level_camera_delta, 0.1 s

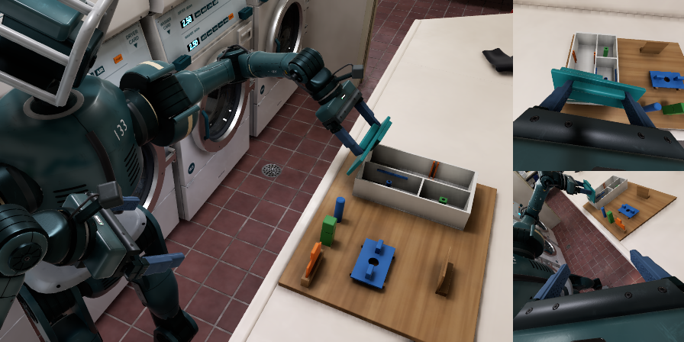R -147 517 462, 55 59 59, 64 16 -75, 110. L 253 635 855, 67 66 -33, -53 12 -84, 89. Base. Camera 1823, 1 65 76, 100 -1 0

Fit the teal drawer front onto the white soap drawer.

R500501500 L490505513484496482490 B500500500
